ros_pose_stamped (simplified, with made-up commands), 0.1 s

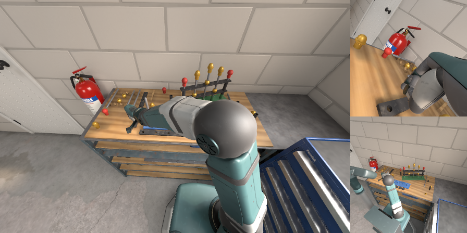R 396 542 76, 19 37 -91, 55 72 41, 0, tips 21 44 80, 18 48 125, 6 44 75. Base. Head 13 49. Camera 16 190 595, 64 14 -75, 22 -98 0
pose: {position: {x: 0.3964, y: 0.5421, z: 0.0763}, orientation: {x: 0.305, y: 0.928, z: 0.212, w: 0.033}}
gripper: {position: 0.0000}
thumb: {thumb_x: 0.0214, thumb_y: 0.0442, thumb_z: 0.0805}
index: {index_x: 0.0176, index_y: 0.0478, index_z: 0.1246}
middle: {middle_x: 0.0062, middle_y: 0.0436, middle_z: 0.0746}
base: {forward: 0.0000, left: 0.0000, turn_left: 0.000}
head: {pan: 0.219, tilt: 0.854}

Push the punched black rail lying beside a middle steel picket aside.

pose: {position: {x: 0.3916, y: 0.5290, z: 0.0670}, orientation: {x: 0.285, y: 0.934, z: 0.208, w: 0.060}}
thumb: {thumb_x: 0.0216, thumb_y: 0.0451, thumb_z: 0.0808}
index: {index_x: 0.0173, index_y: 0.0485, index_z: 0.1251}
middle: {middle_x: 0.0062, middle_y: 0.0438, middle_z: 0.0745}
